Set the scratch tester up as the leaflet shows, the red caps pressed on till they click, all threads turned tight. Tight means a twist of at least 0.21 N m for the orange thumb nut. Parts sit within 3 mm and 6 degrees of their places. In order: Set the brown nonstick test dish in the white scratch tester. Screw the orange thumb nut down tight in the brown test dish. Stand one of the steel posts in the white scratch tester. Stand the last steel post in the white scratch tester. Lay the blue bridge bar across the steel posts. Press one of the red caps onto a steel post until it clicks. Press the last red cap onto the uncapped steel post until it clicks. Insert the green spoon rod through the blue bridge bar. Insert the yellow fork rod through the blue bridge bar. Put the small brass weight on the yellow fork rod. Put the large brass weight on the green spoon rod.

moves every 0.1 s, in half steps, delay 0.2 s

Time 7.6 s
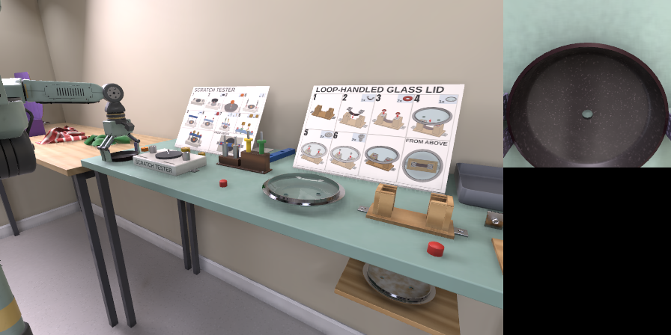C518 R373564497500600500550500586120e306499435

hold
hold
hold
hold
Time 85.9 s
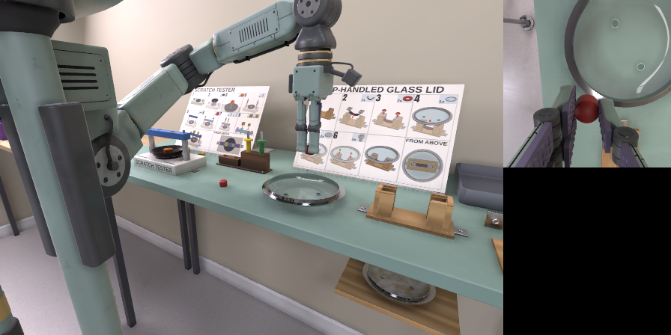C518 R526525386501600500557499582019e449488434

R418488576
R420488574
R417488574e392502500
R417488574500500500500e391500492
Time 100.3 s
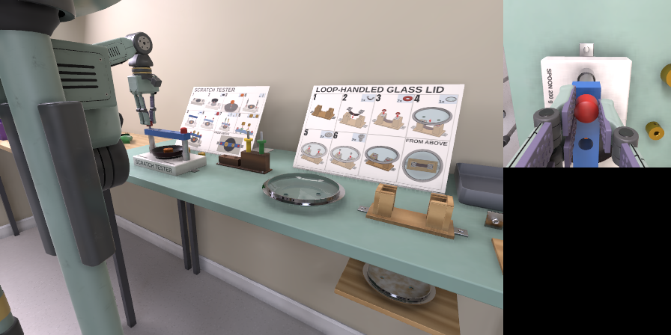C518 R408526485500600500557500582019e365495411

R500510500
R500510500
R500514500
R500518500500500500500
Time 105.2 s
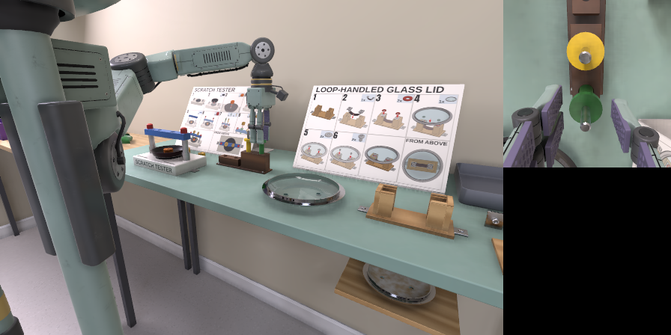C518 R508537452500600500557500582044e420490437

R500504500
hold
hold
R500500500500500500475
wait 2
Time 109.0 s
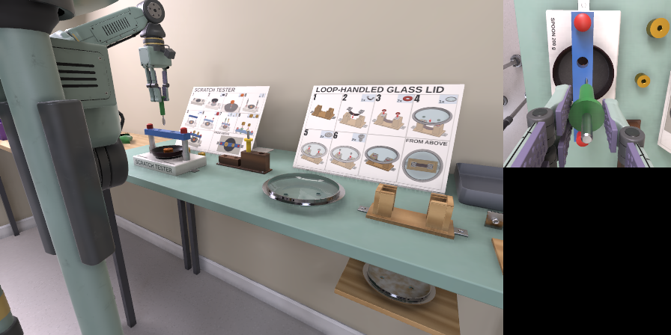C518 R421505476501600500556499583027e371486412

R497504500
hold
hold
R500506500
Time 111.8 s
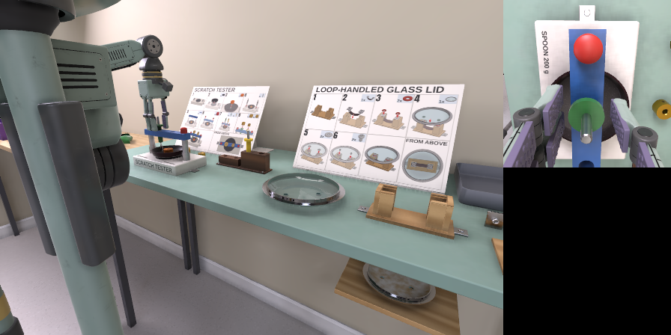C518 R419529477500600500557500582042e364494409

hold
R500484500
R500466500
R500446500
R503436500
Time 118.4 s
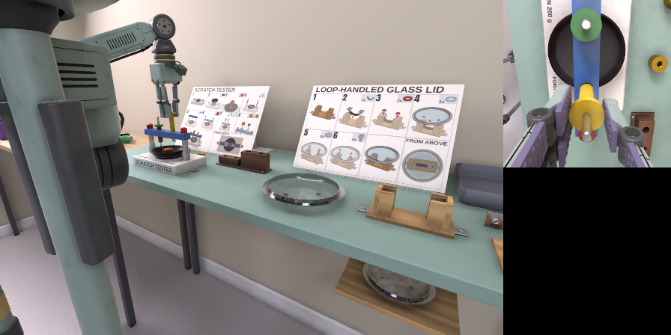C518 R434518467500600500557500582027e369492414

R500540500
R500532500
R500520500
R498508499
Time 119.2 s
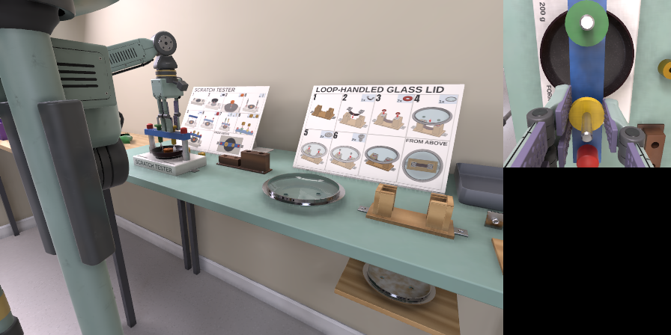C518 R434528466500600501557500582027e366497414

hold
hold
hold
hold
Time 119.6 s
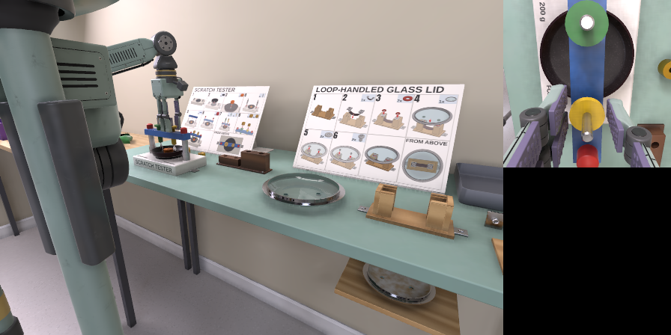C518 R434528466500600501557500582043e366497414

hold
R500484500
R500464500
R502442501
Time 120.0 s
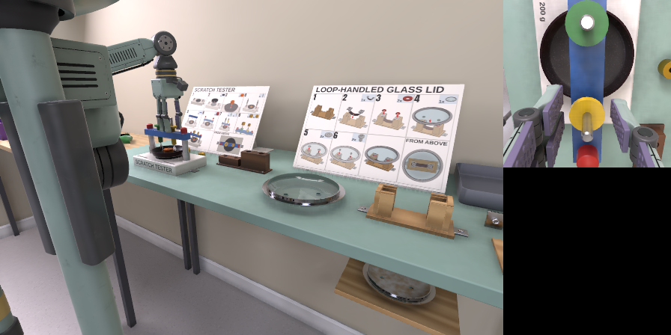C518 R433527466500600500557500582042e367497414

R503434505500498500503
R517446527500496500500
R531470554500494500500
R540512571500490500500
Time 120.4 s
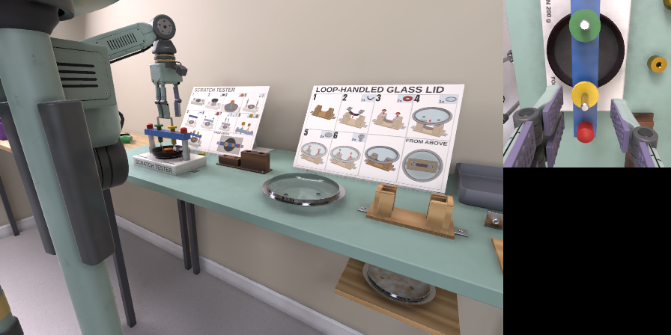C518 R435515469500600501556499583046e372490415

R545548575500488500500
R541576567500488500500
R538590561503488500500
R531598554503488500500
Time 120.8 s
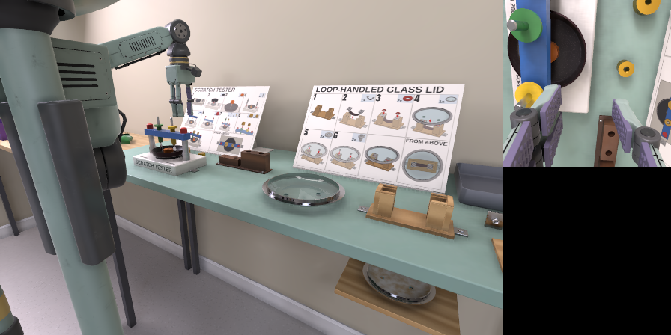C518 R444522483500600499549500587045e383492425

R529600547501490498500
R524594534501492498500
R516580525
R507556513502498501500
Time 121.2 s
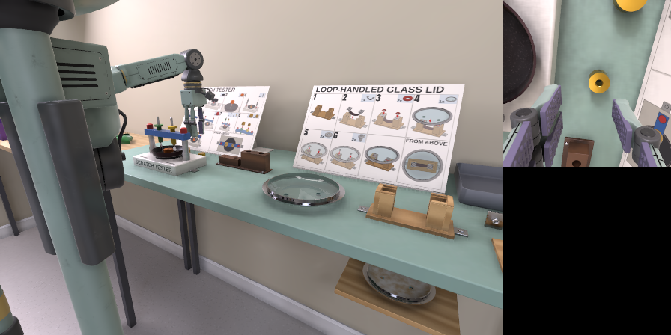C518 R450542493501600500543500590045e387502431

R503538505
R502518501
hold
hold
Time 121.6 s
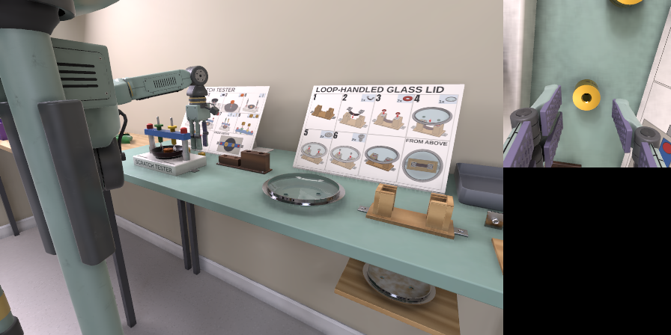C518 R451551495500600500542500591045e387506433

R500510500
R498520499
R498530499
R500534500
R500528500
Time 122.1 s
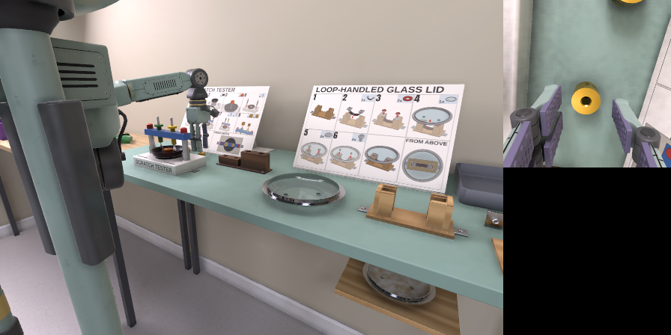C518 R451554495500600500542500591045e386508433

R500518500501498498473
R501510498
R501506498500500500500
hold
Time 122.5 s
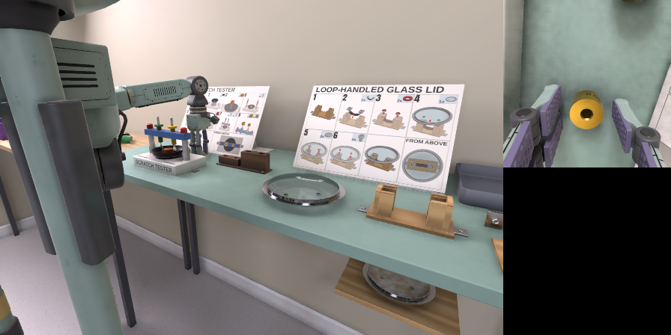C518 R451559495501600501541499591042e385510433

hold
hold
R500482500
R497462497
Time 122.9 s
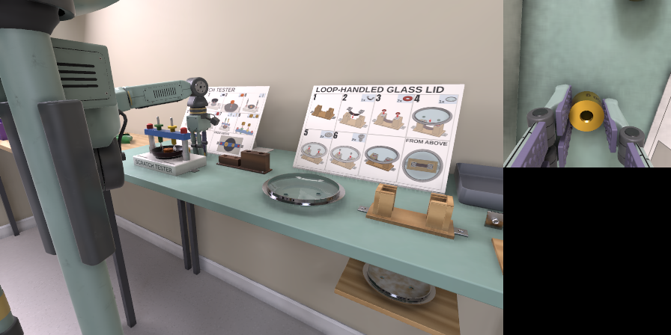C518 R451560495500600501542499591027e386510433

R492432488500496500500
R483410476500492500500
R478396467500490500500
R472396462500488500500
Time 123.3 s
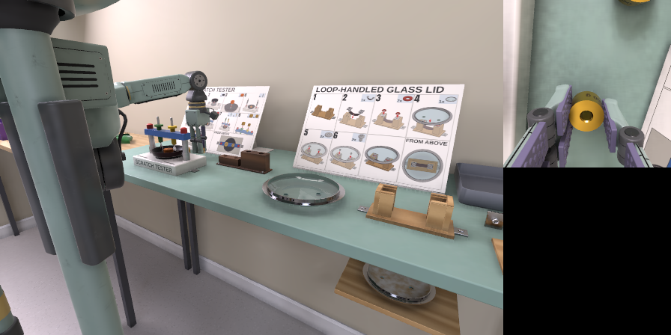C518 R450549493500600501540499592026e385503431

R470398458499488502500
R466402452497486500500
R464410446498484499500
R462420439500484500500
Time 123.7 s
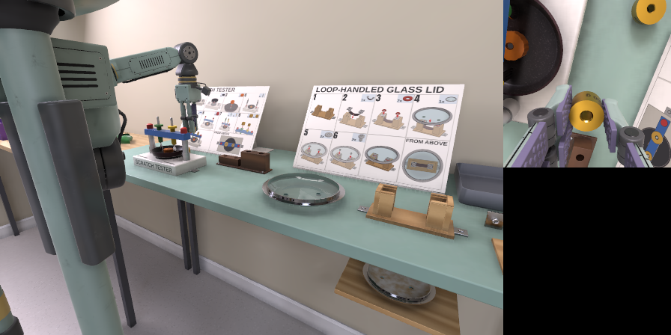C518 R444527485500600501532499595026e381492424

R463446434499484502500
R467474435497486500500e462480451
R476500453497490500500
R486512473497494500500
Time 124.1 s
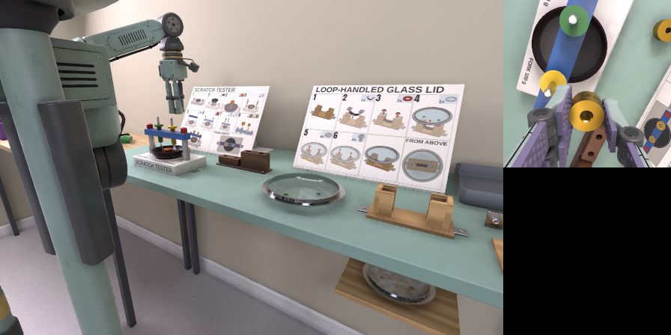C518 R436513472500600502521498598026e373486413

R496512489
hold
hold
hold
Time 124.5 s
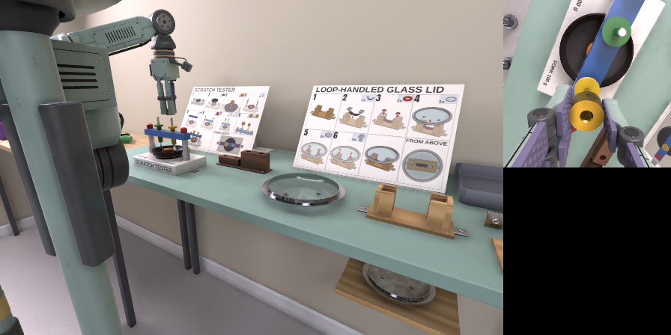C518 R434515466500600500517500599026e370486411

R500502503
R500506503
R500510500
R500510500
R500510500
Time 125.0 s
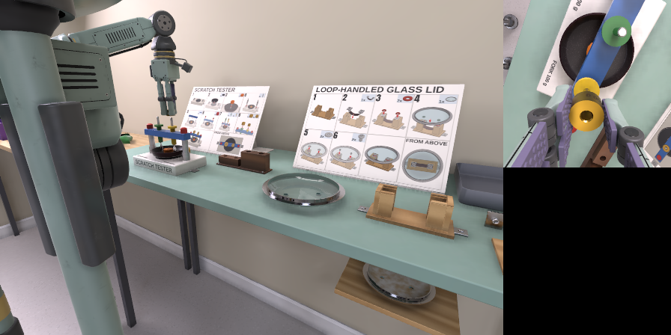C518 R434516467500600500517500599026e370487411

R500510500
R500512500
R500512500
R501510498
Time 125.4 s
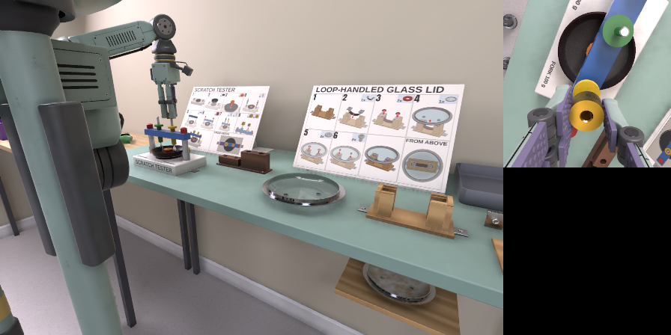C518 R434518467500600500517500599026e369488411

R501510498
R500510500
R500510500
R500510500
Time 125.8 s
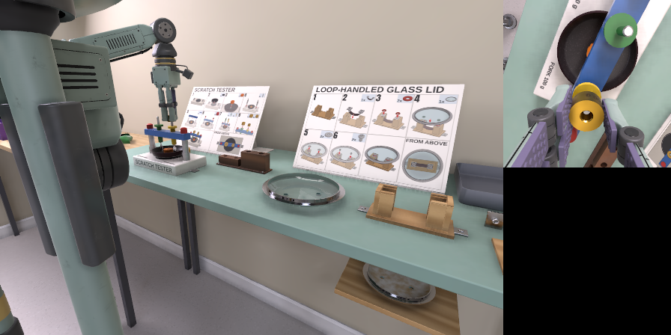C518 R434520466500600500517500599026e369489411

R500510500
R500510500
R500510500
R500506500502500501515
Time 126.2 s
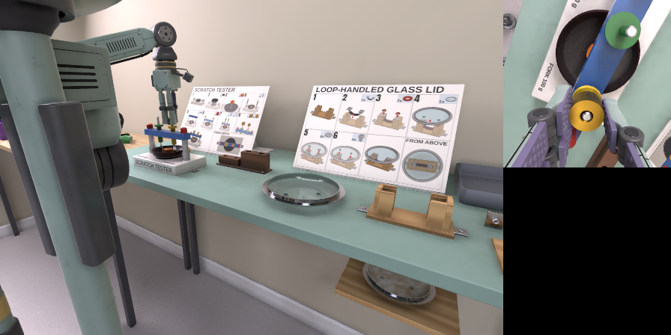C518 R434523466500600500517500599026e368490411

R500502500
hold
hold
hold
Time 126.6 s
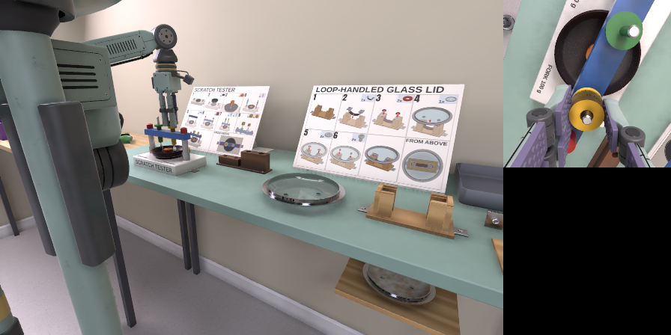C518 R434524466500600501517499599034e368490411

hold
hold
hold
R500484500
R500466503501498498500
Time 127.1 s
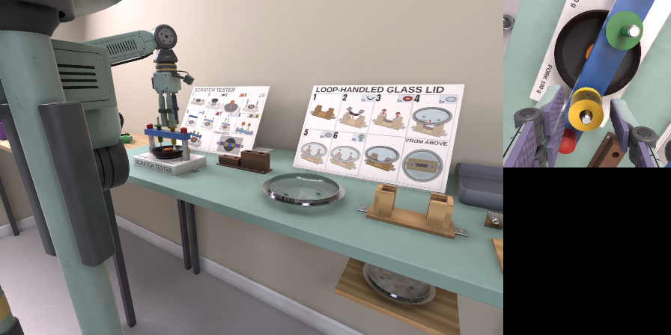C518 R434524466500600501517499599041e368490411

R499450520500492500500
R496450543500486500512
R495478573500476500500
R494514593500468500500
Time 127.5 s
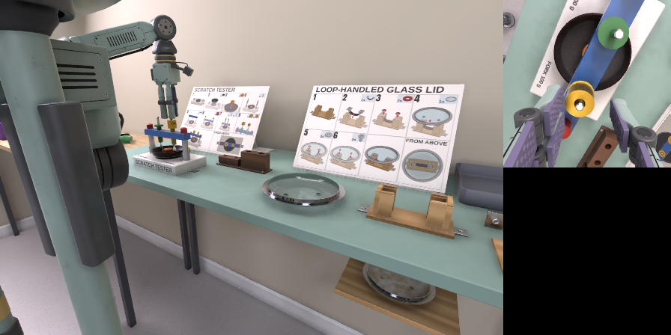C518 R434515471500600501512499599042e372486413

R493546597500464500500
R493564595502466501500
R494574587502468501500
R495580586503468500500
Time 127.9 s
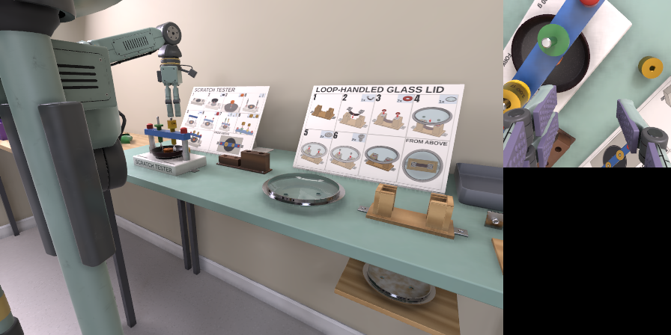C518 R432522490500600500487500599053e381489422

R494586580503468500500
R495586576502472501500
R495578563502476501500
R497570549503482500500
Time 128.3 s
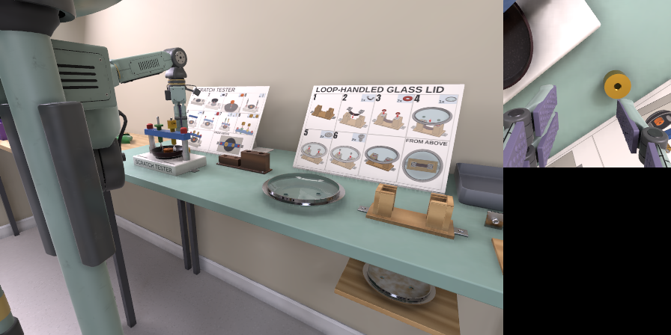C518 R431539507500600500466500594053e388497430

R497552529503490500500
R499536514502494501500
R499518504
R502506501
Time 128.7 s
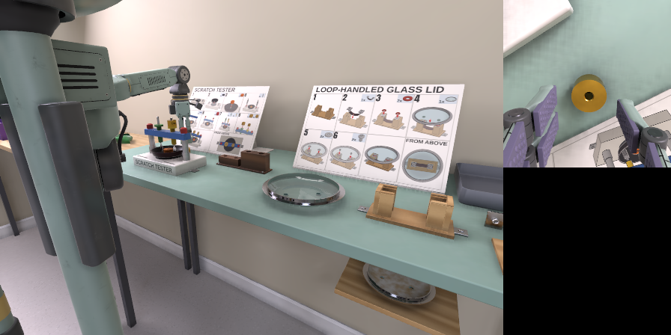C518 R430550514500600500457500590053e392503434

hold
R500500500
R500502500
R500510500
R500520500
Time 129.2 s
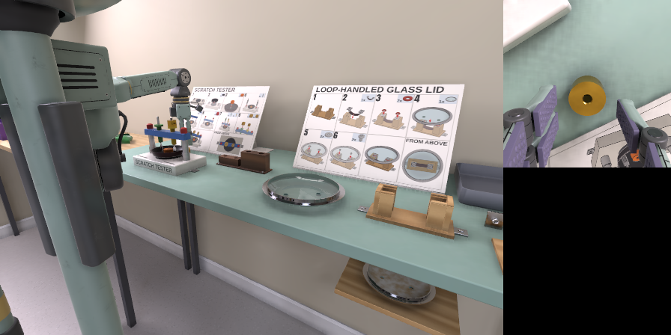C518 R430551515499600500457499590053e391504434

R498530499
R498536499
R500530500501500498500
R500518500501500498473
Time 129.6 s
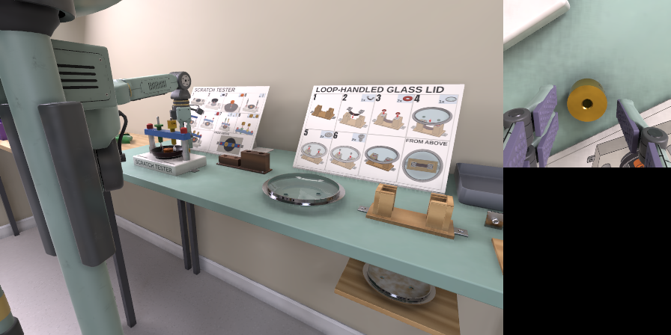C518 R430556514499600500457499590053e390506434

R500510500
R500506500
hold
R500502500
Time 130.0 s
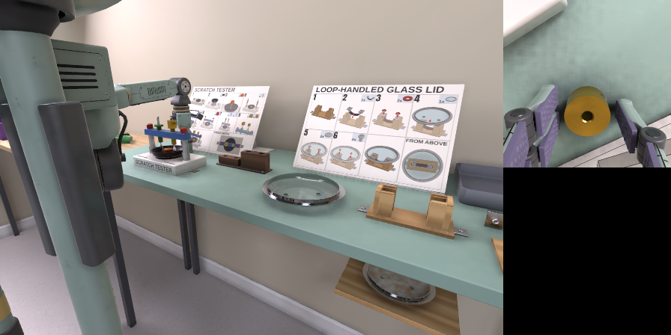C518 R430559514500600501457499590045e389508434

hold
hold
hold
hold
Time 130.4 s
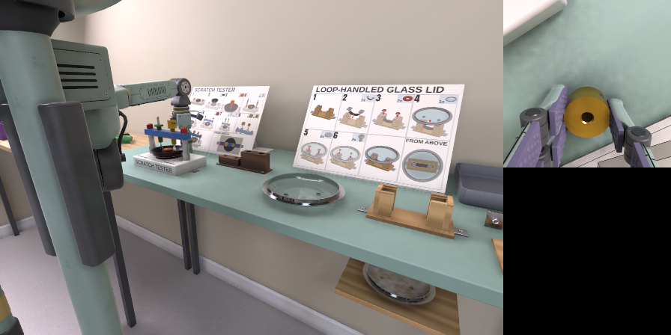C518 R430560514500600501457499590035e389508434

R500486500
R500468497
R498440486
R494418472
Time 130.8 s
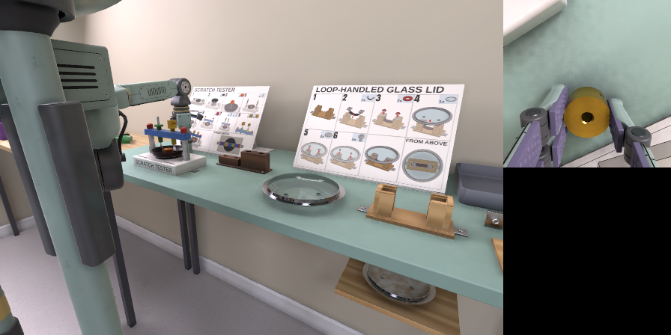C518 R430558514500600501457499590035e389506434

R490408461
R489410453
R489410447
R488412444
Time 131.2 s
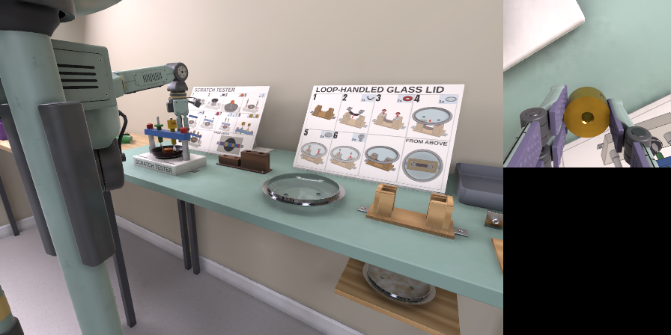C518 R429541508500600502457499590035e385497429

R486416440
R483418435
R477428430
R472440426
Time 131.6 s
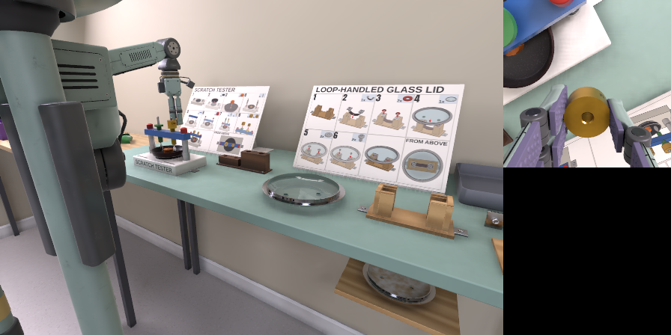C518 R426523496500600502457498590035e380487420

R471464428
R472488439
R480506461
R489512481
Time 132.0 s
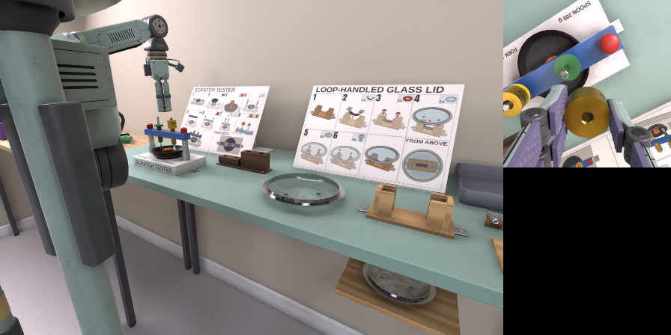C518 R421513481500600502457498590035e371483409

R496510492
hold
R500500500
hold
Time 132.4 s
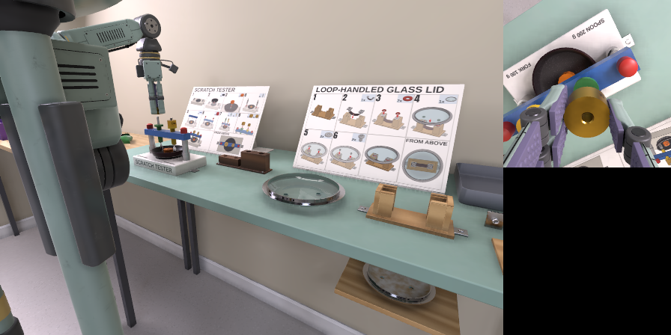C518 R419515477500600501457499590035e368484407

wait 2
R500500500
R500504500
R500508500
R500510500
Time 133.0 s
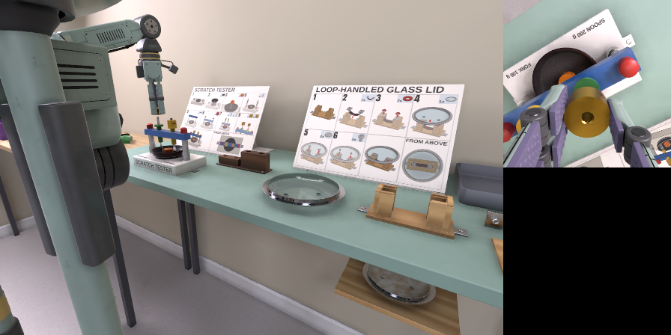C518 R419515477500600501457499590035e368484407

R500510500
R500510500
R500510500
R500510500
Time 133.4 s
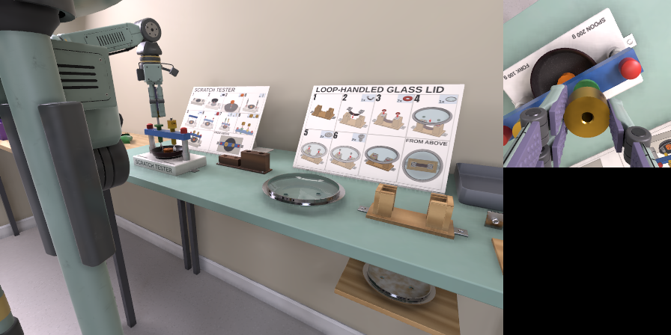C518 R419518477500600501457499590035e368485408

R500510500
R501508498
R501508498
R500510500
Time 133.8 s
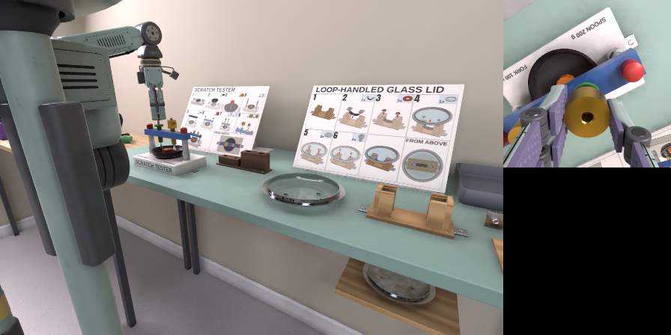C518 R419520477500600501457499590035e367486408

R500510500
R500510500
R500508500
R500508500
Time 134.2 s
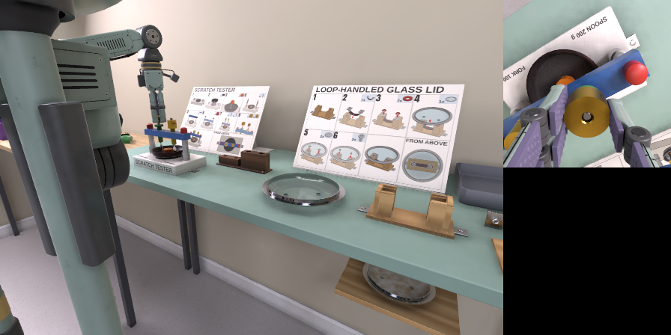C518 R419522477500600501457499590035e366487408

R500506500500500500515
hold
hold
hold
